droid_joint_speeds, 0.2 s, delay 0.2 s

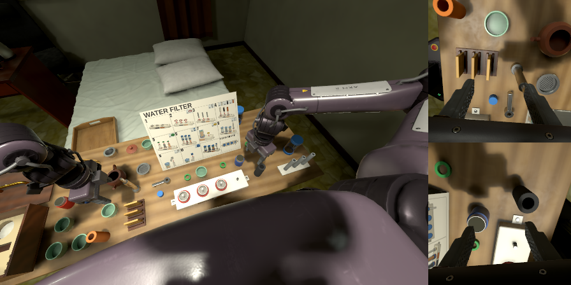R joints 104 68 -125 125 -69 -8 40, 353 -278 920, 0 1 -100, -97 -23 0, 66. L joints 114 68 -125 126 -75 0 55, 367 283 966, -1 0 -100, 100 0 -1, 66. Torso joints 785. Base. Camera 121 -22 1483, 51 -17 -84, -31 -95 0

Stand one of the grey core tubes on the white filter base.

[0.05, 0.32, 0.09, -0.54, -0.16, 0.16, -0.55, 0.40, 0.00, 0.00, 0.00, 0.00, 0.00, 0.00, 0.00, 0.40, 0.000, 0.000, 0.000, 0.00]
